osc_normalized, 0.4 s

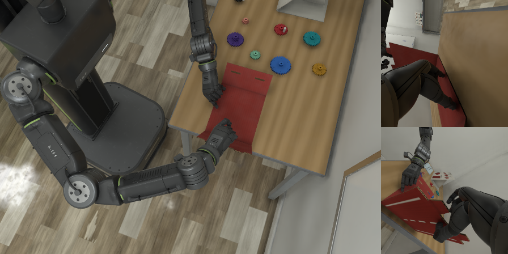R 595 -12 176, 27 43 -86, -15 90 41, 32, tips 13 8 91, 13 70 92, 5 37 62, -9 33 56, -18 33 50. L 485 168 11, 61 8 -79, -17 98 -4, 43, tips 7 0 105, 11 -76 107, 5 -37 57, -8 -34 51, -18 -34 46. Base. Camera 681 -347 1160, -19 30 -94, 87 49 -2

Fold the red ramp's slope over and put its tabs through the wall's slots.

[-0.098, 0.560, 0.118, 0.141, 0.023, -0.001, 0.22, 0.000, 0.000, 0.000, 0.000, 0.000, 0.000, 0.000, 0.000, 0.000, 0.000, 0.000, 0.000, 0.000, 0.000, 0.000, 0.000, 0.000, 0.000, 0.000, 0.000, 0.000, -0.18, -0.001, 0.019, -0.006, 0.000, -0.010, -0.006, 0.000, 0.000, 0.004, 0.001, -0.001, 0.000, 0.000, 0.000, 0.000, 0.000, 0.000, 0.000]
